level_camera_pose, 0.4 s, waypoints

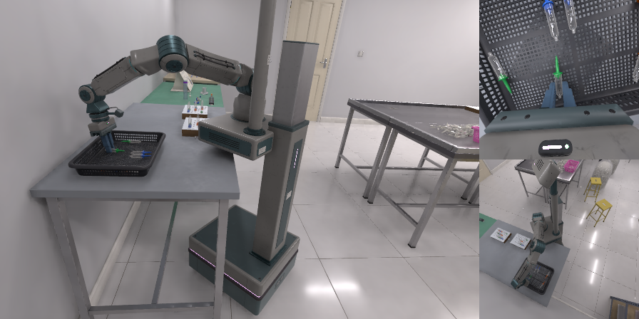R -497 447 966, 17 99 -2, -6 -1 -100, 13. Base. Camera 465, 3 43 90, 100 -8 0
R376612492517599498494499400013 B500500500

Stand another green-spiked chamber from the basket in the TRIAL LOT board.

R378606493517599498494499400009
